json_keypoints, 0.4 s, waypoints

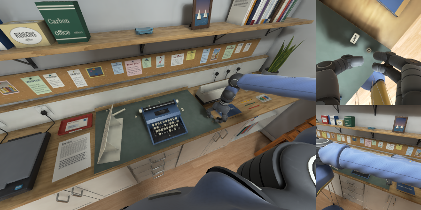R 500 -660 71, 0 1 -100, -86 -50 -1, 19, tips 0 -22 159, 15 20 160, -15 20 160. Base. Head -20 45. Camera 129 -39 799, 66 -24 -71, -34 -94 -1
{"arm": {"points": [500.1, -661.6, 190.6, 517.3, -650.3, 70.8, 483.5, -670.1, 70.5], "thumb": [0.0, -21.9, 158.5], "index": [15.2, 19.8, 159.9], "middle": [-15.2, 19.8, 159.7]}, "base": [0.0, 0.0, 0.000], "head": [-0.348, 0.785]}

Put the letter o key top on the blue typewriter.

{"arm": {"points": [500.5, -663.9, 188.5, 517.4, -653.4, 68.5, 483.1, -673.2, 68.4], "thumb": [0.0, -22.2, 158.0], "index": [15.2, 19.6, 159.8], "middle": [-15.2, 19.4, 159.7]}, "head": [-0.347, 0.784]}
